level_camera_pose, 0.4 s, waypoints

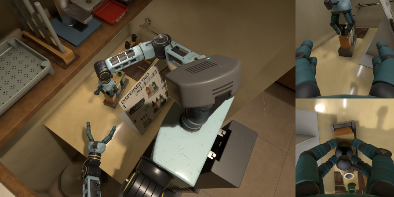R -185 959 512, 0 100 0, -87 0 50, 25, tips 18 -20 131, 19 20 131, -19 20 131, -19 -21 131. L -201 935 290, 9 7 99, 99 13 -10, 112, tips 19 66 131, 19 -66 131, -19 -66 131, -19 66 131. Base. Camera 1099, 4 90 44, 100 -4 0
R454740378500600500413500550025t500500500i500500500m500500500r500500500 L450734322509507599599513490112t500500500i500500500m500500500r500500500 B500500500

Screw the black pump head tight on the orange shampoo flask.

R454740378500600500407500464015t500505500i500495500m500495500r500505500 L450734323509507599599514490112
